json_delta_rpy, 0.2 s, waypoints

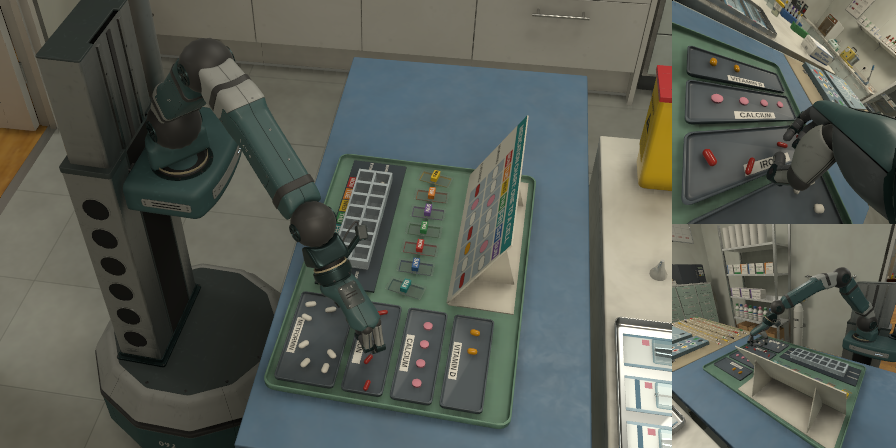R 566 -435 32, 5 3 -100, 69 -73 1, 12, tips 17 28 106, 18 66 108, 6 44 74. Base. Camera 780 -1377 1275, -19 69 -70, 97 23 -3

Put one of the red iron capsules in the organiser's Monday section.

{"arm": {"position": {"x": 1.5, "y": -19.0, "z": -1.1}, "rotation": {"roll": 0.0, "pitch": 0.0, "yaw": -1.2}, "grip": 0.13, "thumb": {"thumb_x": 0.0, "thumb_y": -0.6, "thumb_z": 0.1}, "index": {"index_x": 0.1, "index_y": 0.1, "index_z": -0.1}, "middle": {"middle_x": 0.0, "middle_y": 0.1, "middle_z": -0.5}}, "base": {"forward": 0.1, "left": 0.0, "turn_left": 0.0}}
